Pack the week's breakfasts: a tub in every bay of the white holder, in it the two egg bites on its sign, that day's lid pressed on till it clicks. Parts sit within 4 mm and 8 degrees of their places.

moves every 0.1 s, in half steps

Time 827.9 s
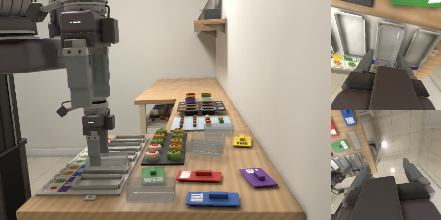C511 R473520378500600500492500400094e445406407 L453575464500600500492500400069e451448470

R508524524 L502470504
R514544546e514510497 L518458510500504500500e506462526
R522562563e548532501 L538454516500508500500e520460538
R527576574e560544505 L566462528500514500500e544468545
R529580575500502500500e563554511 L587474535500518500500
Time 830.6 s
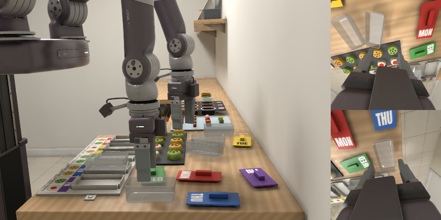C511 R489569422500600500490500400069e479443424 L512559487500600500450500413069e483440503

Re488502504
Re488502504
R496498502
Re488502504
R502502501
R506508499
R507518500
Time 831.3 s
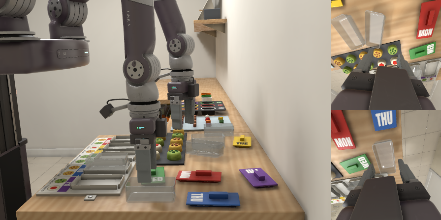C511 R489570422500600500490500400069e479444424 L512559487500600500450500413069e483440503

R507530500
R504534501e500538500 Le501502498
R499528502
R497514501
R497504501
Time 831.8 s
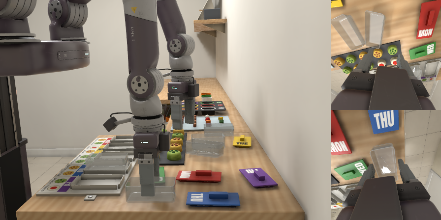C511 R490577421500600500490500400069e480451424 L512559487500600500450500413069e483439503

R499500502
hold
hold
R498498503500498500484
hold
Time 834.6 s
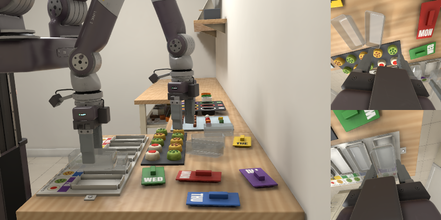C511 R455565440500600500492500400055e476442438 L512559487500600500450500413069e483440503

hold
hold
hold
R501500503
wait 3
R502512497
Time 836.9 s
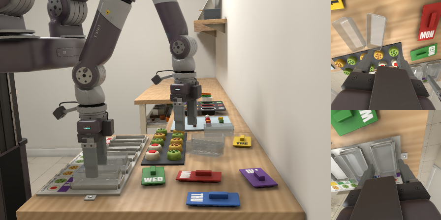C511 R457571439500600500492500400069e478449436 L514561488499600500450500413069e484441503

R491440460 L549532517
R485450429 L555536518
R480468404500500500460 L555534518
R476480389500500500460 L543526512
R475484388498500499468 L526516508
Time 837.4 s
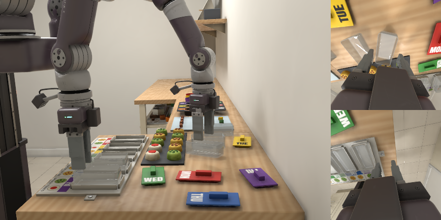C511 R453561416500600501492501400029e466437410 L528569492499600500450500413069e490454508

R475486391497500501500 L511506505
R478486400
R483488425
R489492452
R495496479
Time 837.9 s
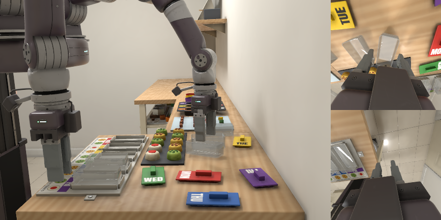C511 R449559396500600501492501400028e451432394 L528570493499600500450500413069e491456508

hold
L498498503
hold
hold
L496504502
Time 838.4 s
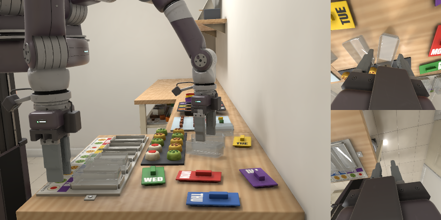C511 R449559396500600500492500400028e451432393 L528570493500600500450500413069e491456508

L494514501
L494526501500502500500
L493532503
L496526502
L496518502
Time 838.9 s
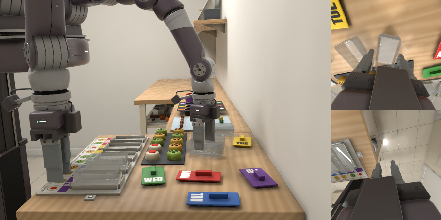C511 R449559396500600500492500400028e451432394 L527577493499600500449500414069e491461508

L499510502
L499502502
hold
L499498502500500500484
hold
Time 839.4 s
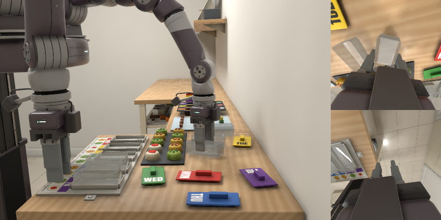C511 R449559396500600500492500400028e451432394 L527578493499600500450500414057e491463508

hold
hold
L498498503498500499494
hold
hold
hold
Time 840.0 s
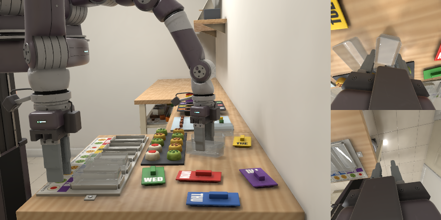C511 R449559396500600500492500400028e451432394 L527578493500600500450500414057e491462508

L497484501
L497468501
L497444501
L492430502502498501500
L470436501502494501500
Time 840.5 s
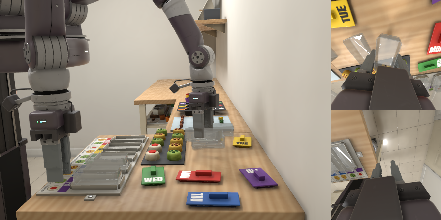C511 R449559396500600500492500400028e451432393 L526566492500600500451500413057e490453508

L444454501500490500500
L419478498499486502500
L399496496499482502500
L391506496499478502500
L390508495499478502500
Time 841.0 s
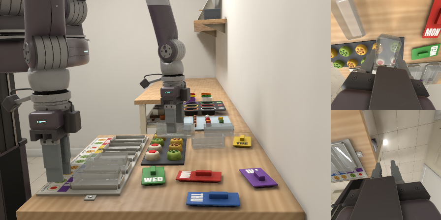C511 R449559396500600500492500400028e451432394 L503563491500600500465500406057e482440504

R499498502 L390508495501480503500
L390508495502480501500
L389510497500480500500
L391508496499480502500
L396508497499480502500
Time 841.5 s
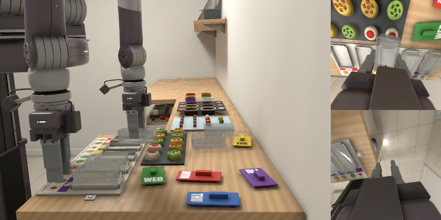C511 R449559396500600500492500400028e451432394 L474565489500600500483500401057e471438494

L405508498500482500500
L428506499500486500500
L454502500499492502500
L480500501
L493500503
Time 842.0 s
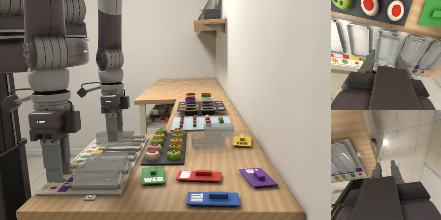C511 R449559396500600500492500400028e451432394 L461566488500600500491500400057e462439487

hold
hold
hold
L497512501
L494524501
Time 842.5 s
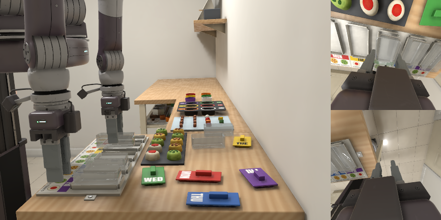C511 R449559396500600500492500400028e451432394 L461568488500600500491500400057e462440487

L494532501
L496534502
L499530502
L499524502
L499512502
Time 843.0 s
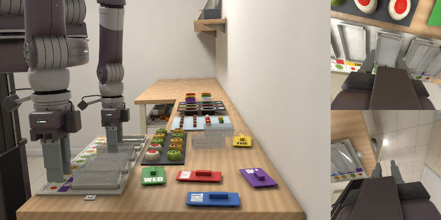C511 R449559396500600500492500400028e451432394 L460576488499600500491500400057e463448485

L498504499498500499512
hold
hold
hold
hold
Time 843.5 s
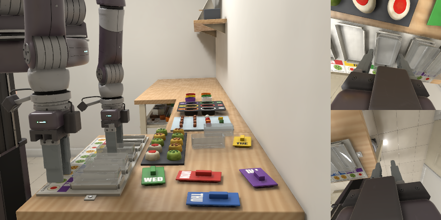C511 R449559396500600500492500400028e451432394 L460576488500600500491500400069e463449484

hold
hold
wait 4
L501500503
hold
hold
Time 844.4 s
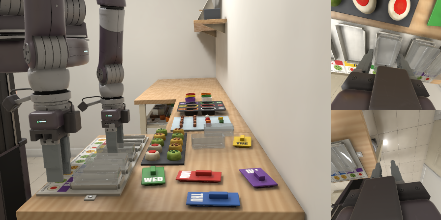C511 R449559396500600500492500400028e451432394 L461576488500600500491500400069e463449484

L499498502
hold
L499490502
L499476502
L504466505
L512462508500498500500
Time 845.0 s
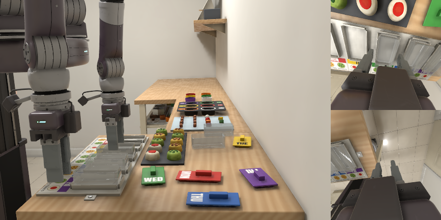C511 R449559396500600500492500400028e451432394 L461571488500600500492500400069e463445486

L536468515
L570482526500496500500
L593494534
L605500538503496499500
L608502537503496499500
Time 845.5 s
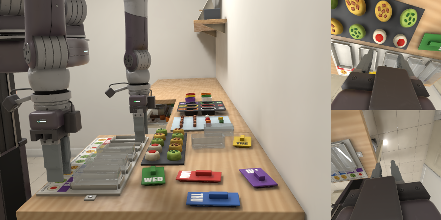C511 R450559396500600500492500400028e451432394 L483568496500600500495500400069e475441498

L608502537501494498500
L606502536
L608500537498496499500
L607502539500496500500
L607502539501494498500
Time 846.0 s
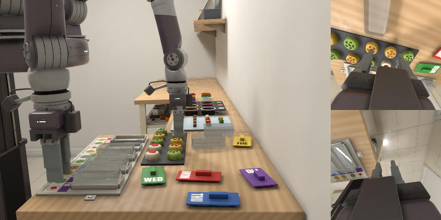C511 R449559396500600500492500400028e451432393 L511569505499600500499500400069e487445513

L605502538
L602502535501496498500
L583502530501496498500
L559502521
L531500511
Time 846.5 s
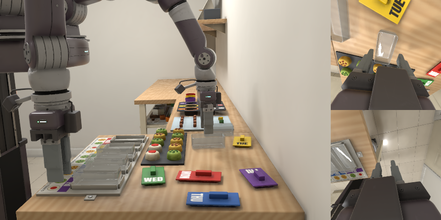C511 R450559396500600500492500400028e451432393 L532570513499600500502500400069e494454521

L511500505
hold
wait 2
L499498502
hold
hold
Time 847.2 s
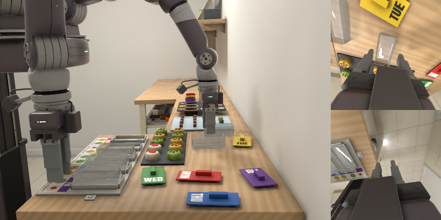C511 R449559396500600500492500400028e451432393 L533570513500600500502500400069e494455521

L495506504
L494514505500504500500
L494526505
L497534505500504500500
L498532503
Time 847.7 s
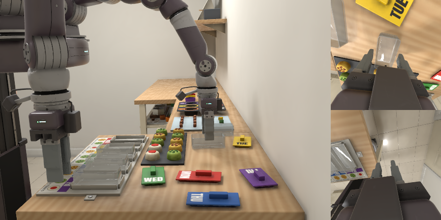C511 R449559396500600500492500400028e451432393 L532576514499600501499501400069e495459522

L499522502
hold
L496502502
hold
hold
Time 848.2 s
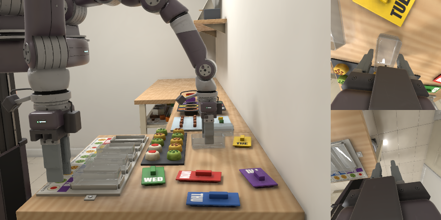C511 R449559396500600500492500400028e451432393 L532578514500600501499501400069e495462522

L499498502498500499484
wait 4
L499498502500500500497
hold
hold
hold
L496482502
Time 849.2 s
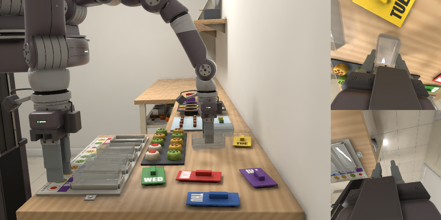C511 R449559396500600500492500400028e451432393 L532578514500600500499500400055e495462522

L491466503
L470446511
L446436519500502500500
L420448528
L400472536502504501500
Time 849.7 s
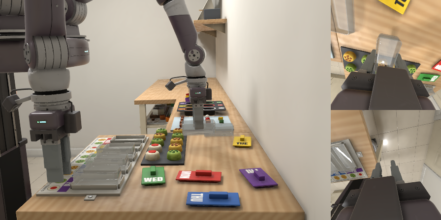C511 R449559396500600500492500400028e451432393 L522566517501600500499500400055e491446523

L390490541501504503500
L388500540499504502500
L388502540
L389502538502504501500
L388502540
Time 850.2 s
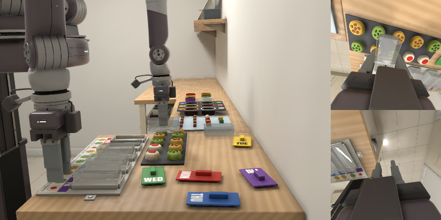C511 R449559396500600500492500400028e451432393 L493565526501600500495500400055e485438527

Re499500502 L388504540499504502500e500504522
L394504539
L403502536502504501500
L427502525
L450500517
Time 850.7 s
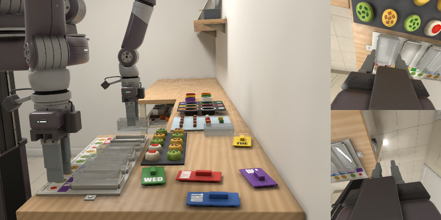C511 R449559396500600500492500400028e451432394 L468566535500600500492500400055e484441533

L474500509
hold
hold
hold
hold
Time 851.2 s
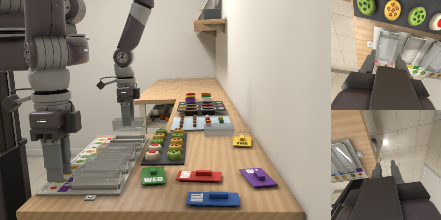C511 R449559396500600500492500400028e451432394 L465566536500600501492500400055e484442534

L496512499
L494524498
L495530497
L497532498
L497530501
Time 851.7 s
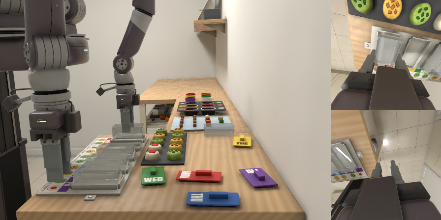C511 R449559396500600500492500400028e451432394 L464572535500600501492501400055e485449533

L497524501
L497512501
L496504502498500499514
hold
L499498502500500500500
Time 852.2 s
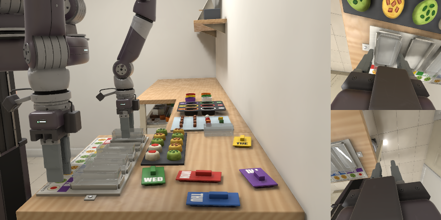C511 R449559396500600500492500400028e451432394 L464576535500600500492500400069e486452534

hold
hold
hold
L499486502
L499472502
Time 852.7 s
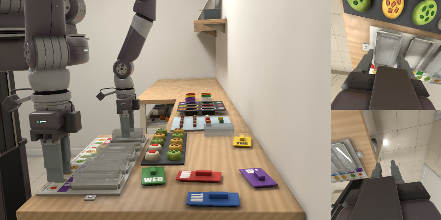C511 R449559396500600500492500400028e451432394 L464575535500600500492500400069e486451533

L505462503
L518462505
L549474509
L578486514
L597496518
